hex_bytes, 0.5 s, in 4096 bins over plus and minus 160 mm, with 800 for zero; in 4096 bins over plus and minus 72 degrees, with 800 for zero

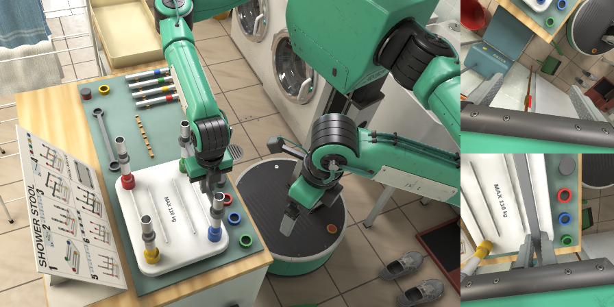R 14 883 586, 0 100 -1, 92 0 39, 13. L 203 675 405, 0 100 1, 65 -1 76, 110. Base. Camera 1906, 7 78 62, 100 -8 0

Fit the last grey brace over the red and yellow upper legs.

8167F17A88017FA7FFAC8800800800800800800000800800800
